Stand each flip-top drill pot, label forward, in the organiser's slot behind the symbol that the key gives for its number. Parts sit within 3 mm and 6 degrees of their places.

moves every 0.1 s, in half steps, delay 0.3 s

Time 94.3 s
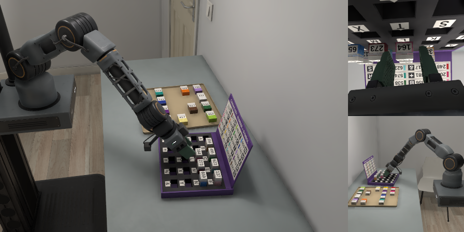C536 R517685454561579503480511597043e428592483

R475502593474474522500
R474502599475474519500
R472502602475476519500
R473502604474476522500
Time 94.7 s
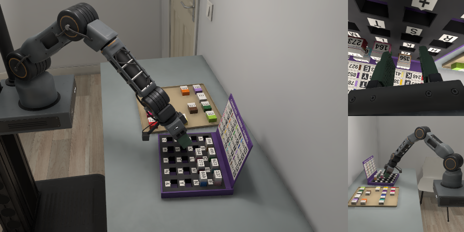C536 R513685467549587497462525589043e429587491

R475500603474476522500
R474500601474476520500
R474500599474476520500
R472502602474476520500
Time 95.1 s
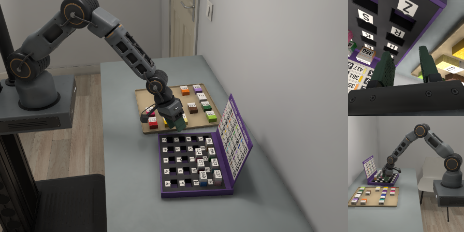C536 R507685489537592488442533575043e428582504

R474500601474476520500
R474500601475476519500
R474500601476476521500
R474500601474476522500
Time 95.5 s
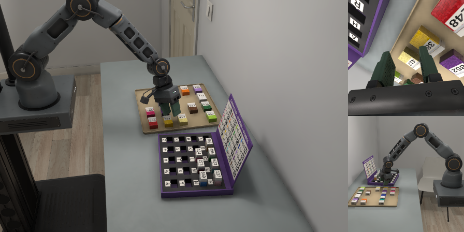C536 R501685510527593475426537556043e427580518

R474500601474476520500
R474500601475476519500
R476498601475476519500
R477498597475476519500
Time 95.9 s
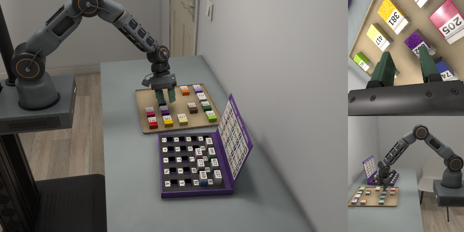C536 R496685531519590462412533535043e427583532

R478500588475476519500
R481500577474476522500
R484502563474476522500
R489506545475476519500
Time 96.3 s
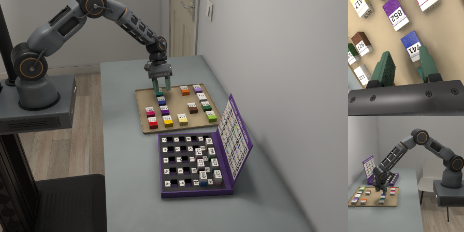C536 R490685553515584448404525513043e427590546

R493512526475476519500
R497516513479478517500
R499514504484486512500
R500506500491492506500
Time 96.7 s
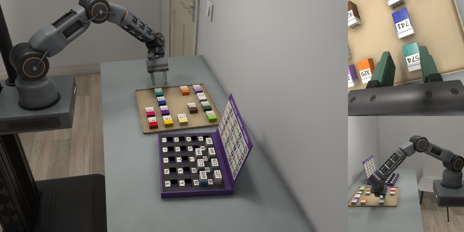C536 R487685566513575435401511492043e426599556

R502502500
hold
R500500500500500500500
hold
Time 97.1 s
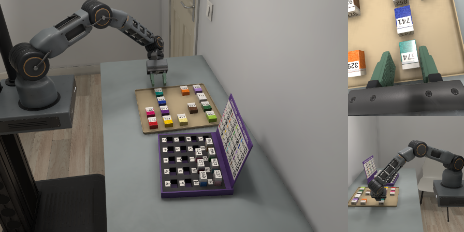C536 R486688568514568428402500481043e427605560

R498506500
R494522501500498500500
R492534502502496500500
R494534501
R498524498500500500486
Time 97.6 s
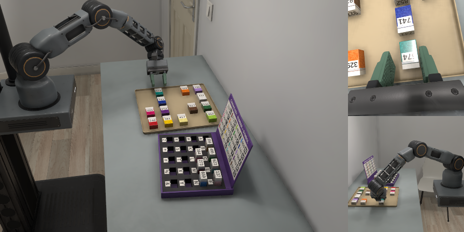C536 R486689568515568428402500480043e427605560

R500514500
R502508500
hold
hold
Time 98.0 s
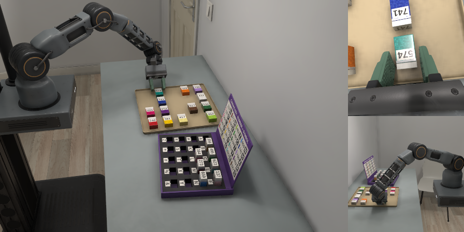C536 R485695568516568428402500479043e427608561

hold
R500496500502500500500
R500488498504502499500
R500470492507506494500
R502454481512512491500
